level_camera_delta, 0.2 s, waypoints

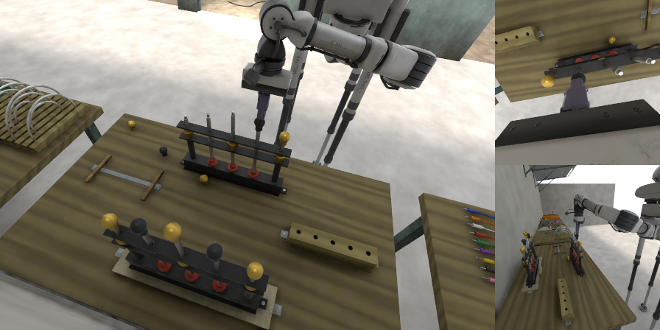R 60 420 512, -4 99 -11, -96 0 28, 0. Base. Camera 1556, 4 78 62, 100 -5 0

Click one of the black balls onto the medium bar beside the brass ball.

R485474511500500499538 B500500500
